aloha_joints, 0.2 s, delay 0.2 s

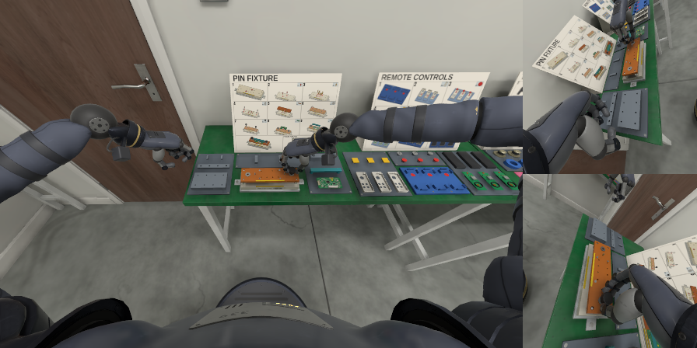R joints 107 42 -125 105 111 -28 -21, 512 -106 878, 0 0 -100, 37 93 0, 18, tips 15 28 124, 24 61 126, 6 61 126, -10 43 56, -22 42 51. L joints 63 70 -61 111 94 -60 -19, 493 263 925, 0 -1 -100, -58 81 -1, 11, tips 18 -28 106, 17 -66 108, 7 -43 74, -10 -40 66, -21 -39 59. Torso joints 641. Base. Head 0 52. Camera 126 2 1346, 61 0 -79, 0 -100 0
[1.093, 1.229, -1.070, 1.935, 1.644, -1.047, -0.335, 0.12, 0.018, -0.028, 0.106, 0.017, -0.066, 0.108, 0.007, -0.043, 0.074, -0.010, -0.040, 0.066, -0.021, -0.039, 0.059, 1.866, 0.739, -2.185, 1.831, 1.935, -0.493, -0.368, 0.18, 0.015, 0.028, 0.124, 0.024, 0.061, 0.126, 0.006, 0.061, 0.126, -0.010, 0.043, 0.056, -0.022, 0.042, 0.051, 0.641, 0.000, 0.000, 0.000, 0.000, 0.908]

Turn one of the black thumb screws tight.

[1.093, 1.228, -1.071, 1.940, 1.638, -1.046, -0.328, 0.12, 0.017, -0.028, 0.106, 0.017, -0.066, 0.108, 0.007, -0.043, 0.074, -0.010, -0.040, 0.066, -0.021, -0.039, 0.059, 1.995, 0.691, -2.351, 1.965, 1.323, -0.397, 0.562, 0.03, 0.018, 0.040, 0.121, 0.022, 0.051, 0.123, 0.006, 0.050, 0.121, -0.010, 0.043, 0.056, -0.021, 0.042, 0.051, 0.642, 0.000, 0.000, 0.000, -0.002, 0.908]
